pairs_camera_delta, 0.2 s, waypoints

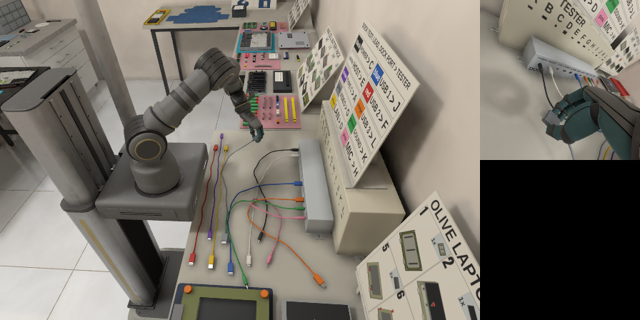R 63 -89 1137, 9 71 69, 58 53 -62, 15, tips 13 25 104, 21 52 105, 5 53 105. Base. Camera 776, -5 -74 -67

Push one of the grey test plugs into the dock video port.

position x=+20 y=+14 z=-23 rotation rx=+0.6 ry=+8.9 rz=+8.0 grip=-14 thumb thumb_x=+2 thumb_y=+20 thumb_z=-7 index index_x=-2 index_y=-10 index_z=-3 middle middle_x=+0 middle_y=-10 middle_z=-4 | base forward=+0 left=+0 turn_left=+0.0
